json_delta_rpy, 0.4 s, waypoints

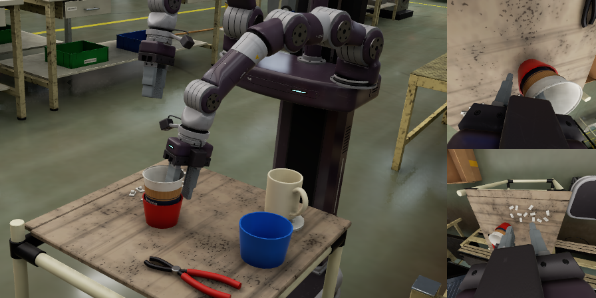R 523 -149 987, 28 11 -95, -94 -15 -29, 34. L 649 43 826, 21 -7 -97, 91 -34 23, 37. Camera 1551 730 1407, -78 -50 -38, -56 82 8

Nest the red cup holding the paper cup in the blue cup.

{"right": {"position": {"x": -0.1, "y": 0.0, "z": 0.0}}, "left": {"position": {"x": 0.7, "y": -0.2, "z": 0.7}, "rotation": {"roll": 0.0, "pitch": 0.1, "yaw": 0.0}, "grip": 0.09}}
